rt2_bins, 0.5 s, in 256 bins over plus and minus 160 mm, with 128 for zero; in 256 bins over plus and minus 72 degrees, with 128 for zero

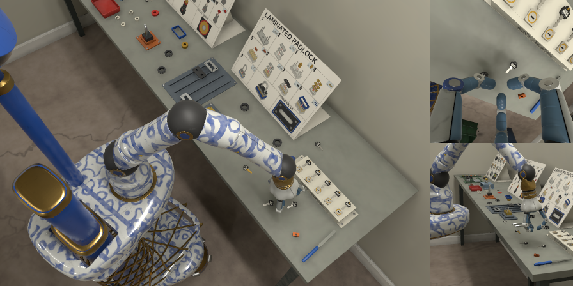R 335 -435 72, 12 -12 -99, -21 -97 9, 23, tips 0 -20 133, 17 10 133, -17 10 133. Base. Camera -172 -545 1285, 38 31 -87, 62 -78 0

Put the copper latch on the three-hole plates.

0 87 55 103 140 140 105 213 128 128 128 128 128 128 128 128 128 128 128 128
